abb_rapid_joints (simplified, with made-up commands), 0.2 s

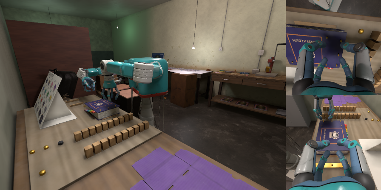R joints 76 27 -60 71 132 -60 66, 476 79 153, -30 85 -43, 78 -4 -62, 28, tips 0 -20 123, 21 0 124, 0 21 123, -20 0 123. L joints 71 76 -56 127 -81 92 -131, 360 273 120, -2 -3 -100, -95 32 0, 49, tips 0 31 123, 32 0 123, 0 -31 123, -31 0 123. Torso joints 409. Base. Camera 452 1148 410, -32 -90 -30, -94 34 -1
T_ROB_R: MoveAbsJ [76.2,27.0,-60.5,70.8,132.3,-60.3,65.8], v10, fine, tool0;
T_ROB_R: g_MoveTo 27.7;
T_ROB_R: Set_thumb [0.0,-20.2,123.0];
T_ROB_R: Set_index [20.9,0.0,123.7];
T_ROB_R: Set_middle [0.0,20.9,122.6];
T_ROB_R: Set_ring [-20.5,0.0,123.3];
T_ROB_L: MoveAbsJ [71.1,76.0,-56.3,127.5,-80.8,91.5,-130.8], v10, fine, tool0;
T_ROB_L: g_MoveTo 49.4;
T_ROB_L: Set_thumb [0.0,31.4,122.9];
T_ROB_L: Set_index [31.8,0.0,123.4];
T_ROB_L: Set_middle [0.0,-31.4,123.3];
T_ROB_L: Set_ring [-31.4,0.0,123.2];
Set_torso [409.1];
Set_base [0.0,0.0,0.0];

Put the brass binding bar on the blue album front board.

T_ROB_R: MoveAbsJ [76.2,27.1,-60.5,70.8,132.3,-60.3,65.8], v10, fine, tool0;
T_ROB_R: g_MoveTo 27.9;
T_ROB_R: Set_thumb [0.0,-20.1,123.4];
T_ROB_R: Set_index [21.5,0.0,123.0];
T_ROB_R: Set_middle [0.0,21.6,122.7];
T_ROB_R: Set_ring [-20.8,0.0,123.4];
T_ROB_L: MoveAbsJ [75.4,64.6,-58.7,120.7,-83.4,94.5,-127.2], v300, fine, tool0;
T_ROB_L: g_MoveTo 49.1;
T_ROB_L: Set_index [32.3,0.0,123.5];
T_ROB_L: Set_middle [0.0,-31.7,123.3];
T_ROB_L: Set_ring [-31.7,0.0,123.2];
Set_base [-0.1,0.0,0.0];
